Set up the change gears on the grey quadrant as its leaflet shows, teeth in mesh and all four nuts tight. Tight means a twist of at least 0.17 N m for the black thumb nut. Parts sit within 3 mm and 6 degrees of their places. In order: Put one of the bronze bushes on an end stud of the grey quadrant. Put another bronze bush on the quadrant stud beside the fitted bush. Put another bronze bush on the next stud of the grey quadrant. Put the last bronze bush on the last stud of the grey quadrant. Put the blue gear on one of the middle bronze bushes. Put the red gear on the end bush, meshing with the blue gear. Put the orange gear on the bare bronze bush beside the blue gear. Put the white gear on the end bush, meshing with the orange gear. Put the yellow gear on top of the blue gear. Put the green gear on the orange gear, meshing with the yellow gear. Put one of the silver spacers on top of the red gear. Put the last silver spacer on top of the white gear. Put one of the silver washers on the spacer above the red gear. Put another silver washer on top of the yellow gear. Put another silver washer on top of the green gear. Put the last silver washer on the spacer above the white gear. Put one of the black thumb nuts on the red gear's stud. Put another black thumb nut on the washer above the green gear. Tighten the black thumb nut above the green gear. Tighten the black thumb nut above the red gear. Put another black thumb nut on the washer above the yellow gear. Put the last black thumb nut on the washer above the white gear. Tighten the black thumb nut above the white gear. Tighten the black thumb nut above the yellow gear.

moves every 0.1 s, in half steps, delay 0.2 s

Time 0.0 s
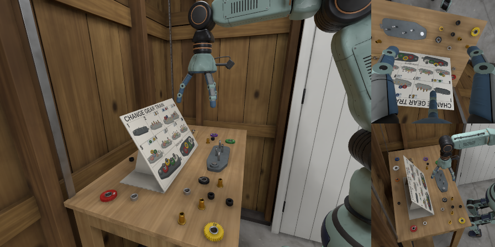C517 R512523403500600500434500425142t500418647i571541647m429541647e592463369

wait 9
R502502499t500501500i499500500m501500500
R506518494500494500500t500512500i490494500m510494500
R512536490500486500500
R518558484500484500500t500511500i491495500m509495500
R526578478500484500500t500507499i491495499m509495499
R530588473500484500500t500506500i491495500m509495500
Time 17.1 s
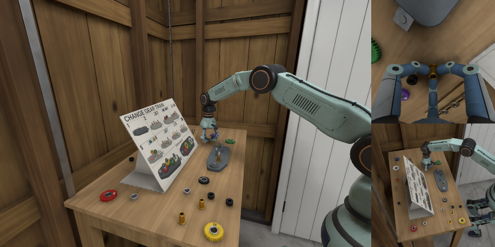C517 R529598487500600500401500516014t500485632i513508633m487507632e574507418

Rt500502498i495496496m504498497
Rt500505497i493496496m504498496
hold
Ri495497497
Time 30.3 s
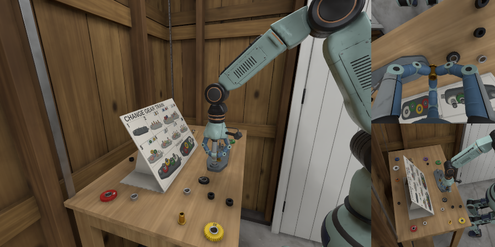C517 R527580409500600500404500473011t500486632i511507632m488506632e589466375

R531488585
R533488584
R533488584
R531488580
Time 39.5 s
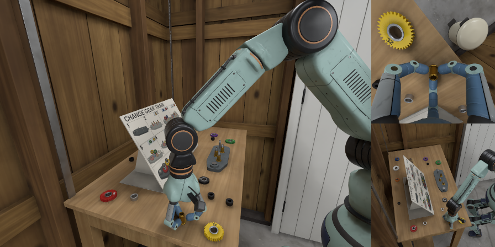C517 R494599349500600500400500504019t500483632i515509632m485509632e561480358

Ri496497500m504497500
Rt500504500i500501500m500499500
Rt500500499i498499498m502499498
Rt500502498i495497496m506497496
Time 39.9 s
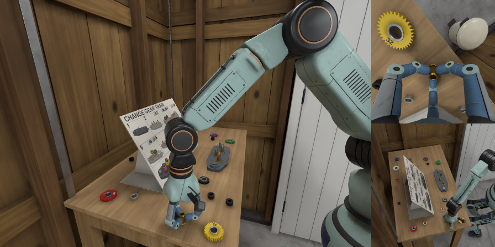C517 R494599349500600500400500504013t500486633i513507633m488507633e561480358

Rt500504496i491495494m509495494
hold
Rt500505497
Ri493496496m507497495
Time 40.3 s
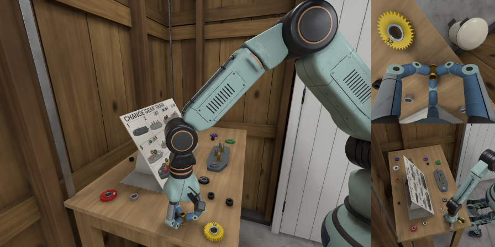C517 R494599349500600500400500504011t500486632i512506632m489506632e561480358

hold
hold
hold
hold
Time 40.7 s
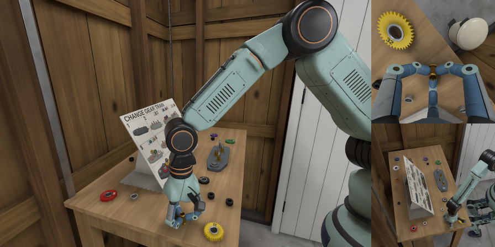C517 R494599349500600500400500504011t500486632i512506632m489506632e561480358

R500492500
R501480502
R503466508
R506458517
R516458540
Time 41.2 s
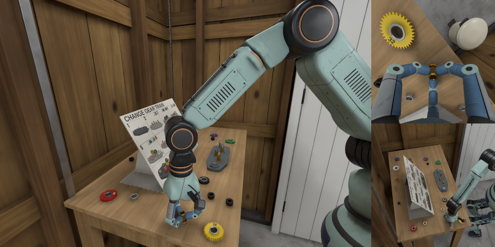C517 R494596349500600500400500504011t500486632i512506632m489506632e563479358

R526462562
R531470577
R535480580
R535488582
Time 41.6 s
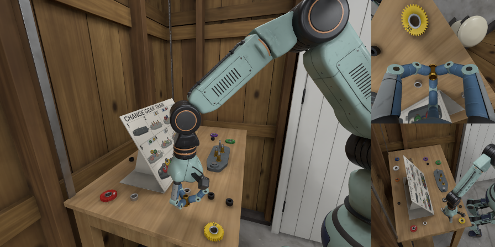C517 R498587359499600500400499504011t500486632i512506632m489506632e570473363

R535490582
R535490582
R535490582
R536490584
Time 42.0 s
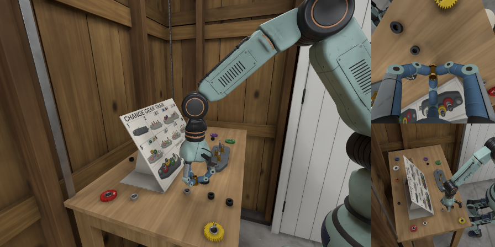C517 R506584377500600500400500504011t500486632i512506632m489506632e577470368

R535492582
R535490582
R535490582
R536490584
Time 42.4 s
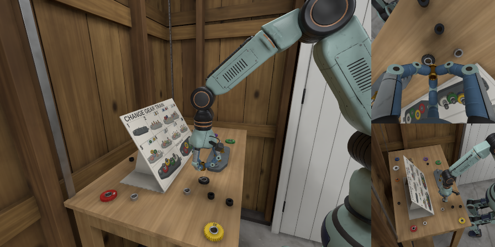C517 R513582395500600499400500504011t500486632i512506632m489506632e582469373

R535492582
R535492582
R535492582
R536490584
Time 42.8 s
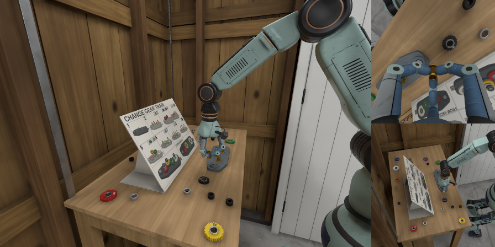C517 R520580411500600499400500504011t500486632i512506632m489506632e584469376

R536490584
R533490584i492497495m506496496
R535490582
R535492582
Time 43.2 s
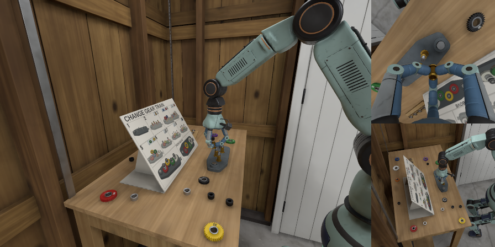C517 R529578431500600499400500504011t500486632i512506632m489506632e586471383

R535492582
R532492579
R530492571
R523494554
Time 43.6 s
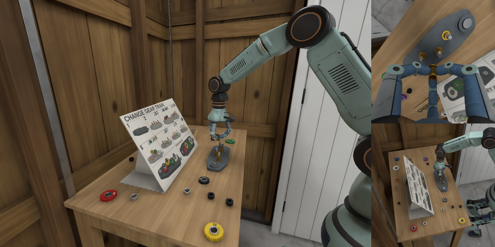C517 R536576447500600499400500504011t500486632i512507632m489506632e586473389

R518496538502500499500
R509498521
hold
hold
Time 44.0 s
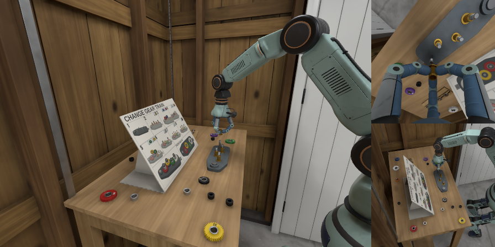C517 R541575460500600500400500504011t500486632i512507632m489506632e586476395

hold
hold
R499508498
R498520497
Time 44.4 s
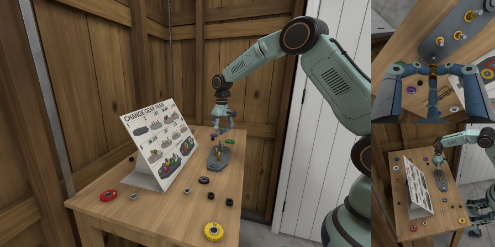C517 R541575460500600500400500504011t500486632i512507632m489506632e586476395

R498528497
R499530498
R502524499t500505497i493496495
R500518500
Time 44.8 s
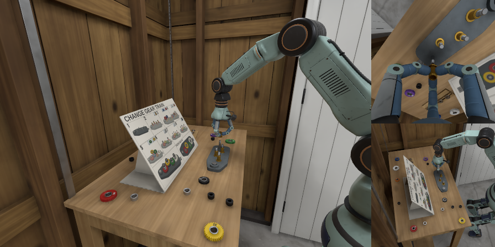C517 R541580459500600500400500504011t500486632i512507632m489506632e585477396

R500514500
R500514500
R500514500
R500514500
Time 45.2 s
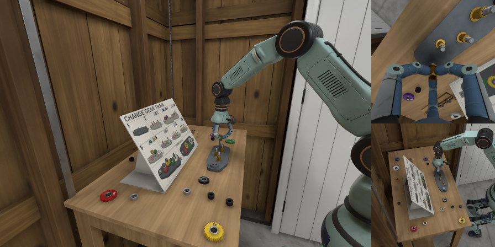C517 R541584459500600500400500504011t500486632i512506632m489506632e584478397

R500520500
R500526500
R500528500
R500526500
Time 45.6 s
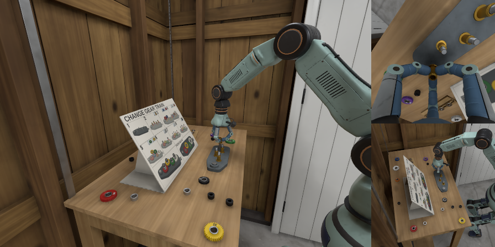C517 R541588459500600500400500504011t500486632i512506632m489506632e583480398

R500524500
R500520500
R500516500
R500512500
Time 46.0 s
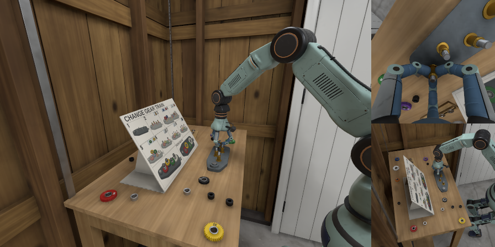C517 R541594459500600500400500504011t500486632i512506632m489506632e582482400

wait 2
R500502500t500504498i495497497m505498497
Rt500501499i498499499m502499499
Rt500499500i501500500m499500500
Rt500497500i503502500m497501500
Rt500495500i504503500m496502500
Rt500491500i508505500m492505500
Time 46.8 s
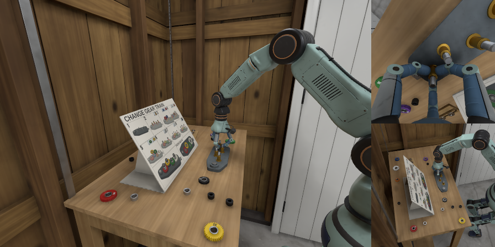C517 R541595459500600500400500504012t500485632i512507632m488506632e582482401

Rt500493501i506504501
Rt500496501m496503501
hold
hold
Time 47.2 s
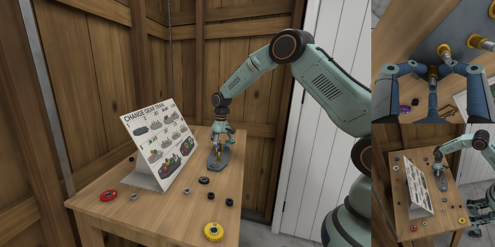C517 R541595459500600500400500504027t500477632i518511632m481510632e582483401

R500498500
hold
R500494500
R500476500
R502458499
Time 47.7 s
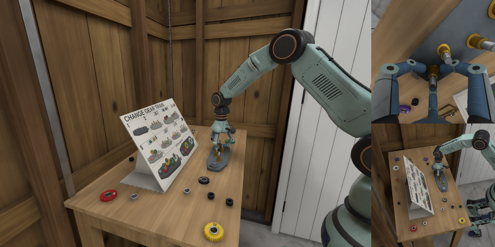C517 R541595459500600500400500504030t500477633i520512632m480511633e582482400

R513440494500504500500
R524434489500508500500
R534456483500508500500
R537486483500508500500
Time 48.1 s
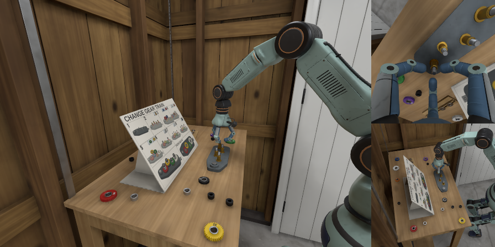C517 R544583458500600500400500507030t500477633i520512632m480511633e586476395

R524500489
hold
hold
hold
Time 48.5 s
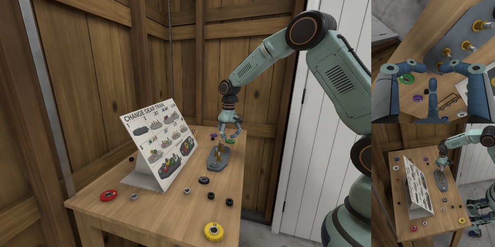C517 R549581456500600501401499511030t500477633i520512632m480511633e589473392

B501499501
B503496503
B506492506
B509488509
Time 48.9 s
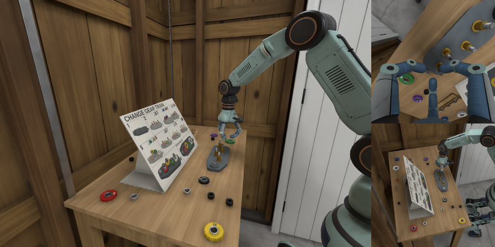C517 R548581456500600501401500510030t500477633i520512632m480511633e589473393

B512484511
B514480514
B517476517
B520473520
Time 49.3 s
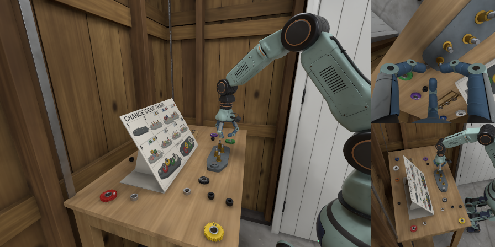C517 R546581462500600501400500507030t500477633i520512632m480511633e589473400

B522470522
B524468523
B525466524
B526465526
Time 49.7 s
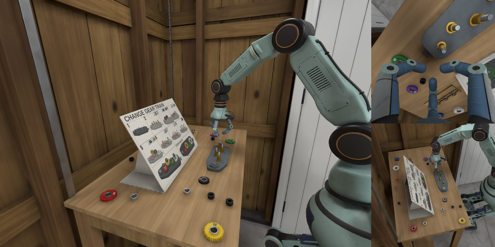C517 R540581473500600501400500500030t500477633i520512632m480511633e587473414

B528464527
B528463527
B528462527
B528462528
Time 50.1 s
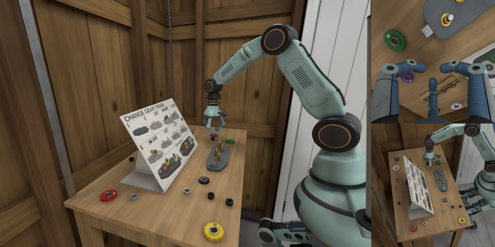C517 R532581486500600501400500493030t500477633i520512632m480511633e583473431

B527464527
B526465526
B525467524
B524469522
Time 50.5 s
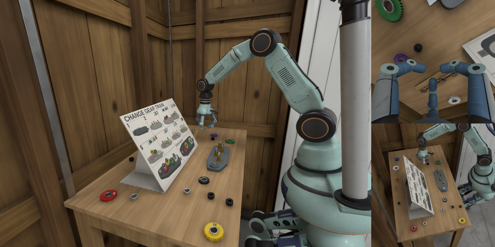C517 R523581499500600500401500484030t500477633i520512632m480511633e578473448

B522471521
B519474519
R502500499 B516477517
B514481514
